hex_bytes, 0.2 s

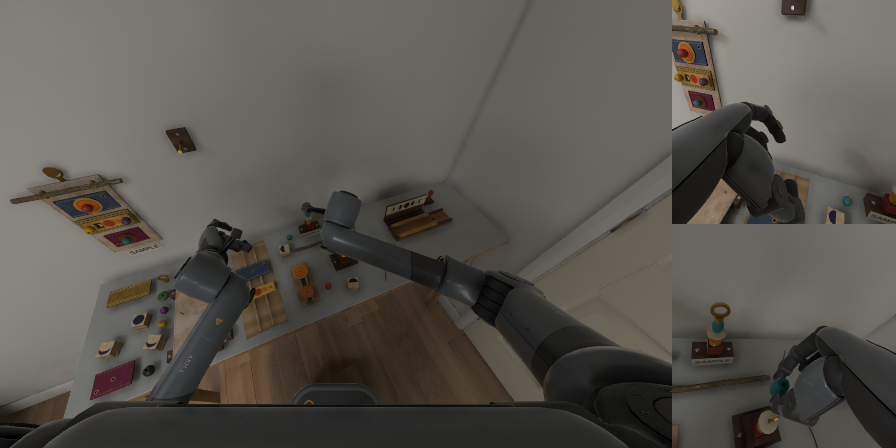R 4 553 456, -14 99 2, 30 2 95, 6, tips 16 30 123, 25 60 124, 6 44 64, -13 42 57. L -270 497 370, 28 75 59, 84 11 -53, 30, tips 18 -15 108, 27 -78 109, 6 -44 75, -13 -40 67. Base. Head 0 50. Camera 730, 0 77 64, 100 0 0

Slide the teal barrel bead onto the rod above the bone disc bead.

6D48447DE8477EF624FFF800800800800800800800800800800800800800800800800800800B0B800800800800800800800800800800800800800800800800800
